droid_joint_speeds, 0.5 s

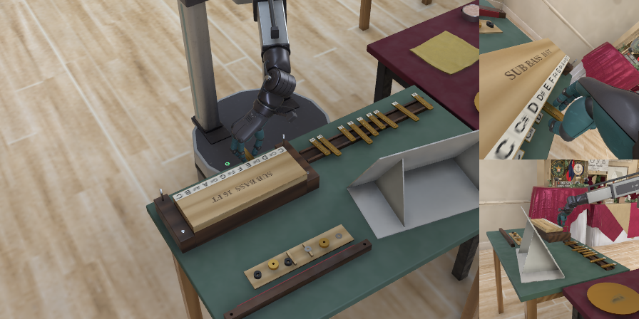R joints 25 73 142 -42 -60 81, 607 -377 75, 0 -6 -100, 2 -100 6, 25, tips 15 27 122, 24 67 123, 6 68 123, -8 29 68, -18 31 60. Torso joints 696. Base. Camera 1743 -938 1334, -64 30 -71, 48 87 -7

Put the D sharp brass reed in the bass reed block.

[0.09, -0.04, -0.079, 0.03, 0.06, -0.03, 0.73, 0.000, 0.000, 0.000, 0.000, 0.000, 0.000, 0.000, 0.000, 0.000, 0.001, 0.000, 0.013, -0.001, 0.001, 0.013, 0.000, 0.000, 0.000, 0.000]
